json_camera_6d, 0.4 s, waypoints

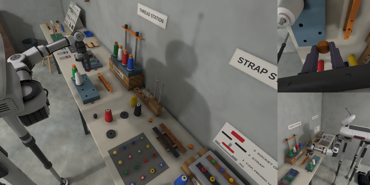R -364 -169 1114, 17 87 46, 71 -43 56, 24. Base. Camera 830, 8 -74 -67
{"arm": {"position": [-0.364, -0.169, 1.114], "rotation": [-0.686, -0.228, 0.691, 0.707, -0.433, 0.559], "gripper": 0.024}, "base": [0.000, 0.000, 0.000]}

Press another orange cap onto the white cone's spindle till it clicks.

{"arm": {"position": [-0.435, -0.178, 1.097], "rotation": [-0.549, -0.300, 0.780, 0.828, -0.322, 0.459], "gripper": 0.000}, "base": [0.000, 0.000, 0.000]}
